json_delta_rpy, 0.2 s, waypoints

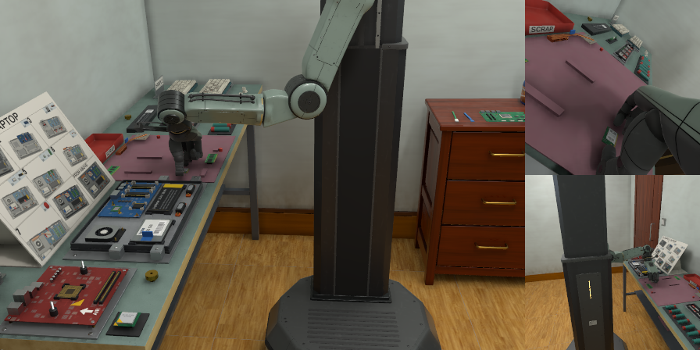R 74 -502 2, 0 1 -100, -100 -1 0, 23, tips 22 26 129, 22 85 131, 8 53 89, -13 48 79. Base. Camera 1442 -106 618, -90 -11 -41, -11 99 -4

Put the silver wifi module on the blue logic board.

{"arm": {"position": {"x": 0.1, "y": -0.5, "z": -6.0}, "rotation": {"roll": -0.4, "pitch": -0.6, "yaw": 0.0}, "grip": 0.18, "thumb": {"thumb_x": 0.0, "thumb_y": 1.0, "thumb_z": 0.0}, "index": {"index_x": -0.4, "index_y": -0.2, "index_z": 0.1}, "middle": {"middle_x": 0.0, "middle_y": 0.0, "middle_z": 0.1}, "ring": {"ring_x": 0.0, "ring_y": 0.0, "ring_z": 1.0}}, "base": {"forward": 0.8, "left": 0.0, "turn_left": 0.0}}
